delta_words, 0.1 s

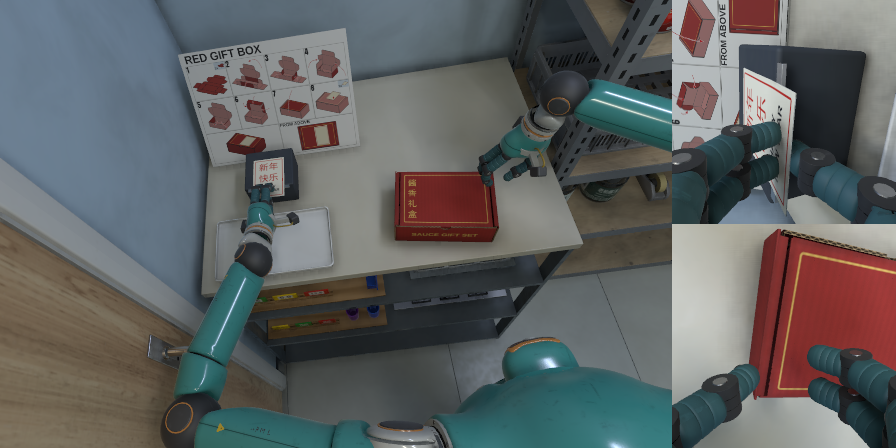R 248 795 524, -25 97 0, -96 -24 -14, 29, tips 0 -24 146, 12 22 146, -12 23 146. L -265 851 552, -6 42 91, 4 91 -41, 0, tips 0 6 145, 12 -9 147, -12 -9 146. Base. Camera 929, -10 87 47, 99 12 0

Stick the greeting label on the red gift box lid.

R right 0 close 1t500500500i500500500m500500500 L up 7 near 6 tipaway 0t500490495i500510496m500508497 B500500500
